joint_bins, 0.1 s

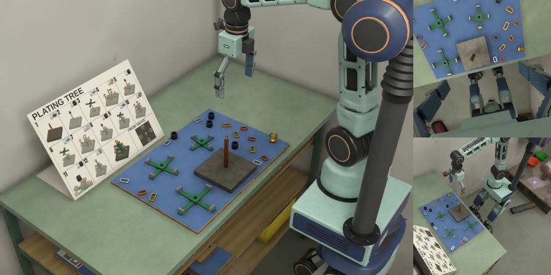R joints 18 5 12 106 -1 70 -5, 430 -45 321, 0 0 -100, 0 -100 0, 138. Torso joints 378. Base. Camera -315 1052 1156, 48 -62 -61, -79 -61 0

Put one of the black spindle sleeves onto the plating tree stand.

127 133 128 126 127 124 130 181 128 128 128 128
